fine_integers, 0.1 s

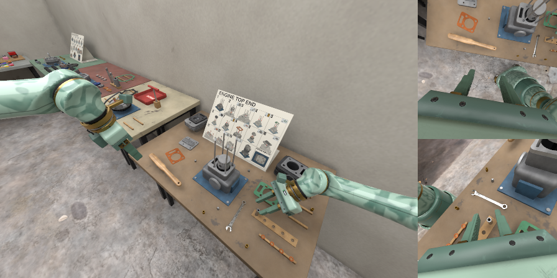R 418 -193 74, -4 70 -71, 100 8 2, 34. L 484 235 300, 18 -19 -97, -69 -73 2, 55. Base. Head 0 41. Camera 150 0 641, 75 0 -66, 0 -100 0
41761,-19338,7397,-16817,-18307,-7112,3399,48375,23477,30020,27943,-11089,3616,5532,0,0,0,12,7218

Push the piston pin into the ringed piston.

41777,-19336,7401,-16826,-18302,-7106,3399,48515,23868,30124,27973,-11366,3760,5532,9,1,0,9,7219
